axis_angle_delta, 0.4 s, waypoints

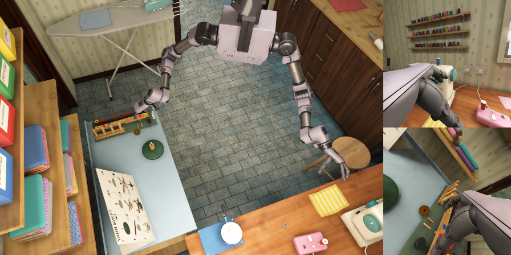R 332 -572 148, -18 -11 -98, 53 -85 0, 62, tips 15 -8 124, 25 95 126, 5 44 74, -11 40 66, -27 37 59. L 589 559 294, 70 5 -71, -29 -89 -35, 96, tips 15 12 123, 26 -105 124, 5 -106 125, -16 -106 122, -40 -102 103. Base. Camera 1259 -16 1573, -53 -13 -84, -21 98 -1

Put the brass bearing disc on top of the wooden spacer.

right position: 4.6 -3.5 -7.7; rotation: -0.21 -0.35 -0.91 0.6; gripper: 4.4; thumb: 0.0 1.3 -0.2; index: -0.1 -1.2 -0.9; middle: 0.0 0.0 0.1; ring: 0.0 0.0 0.0; little: 0.0 0.0 0.0
left position: 0.1 0.0 0.0
base: 0.0 0.0 0.0
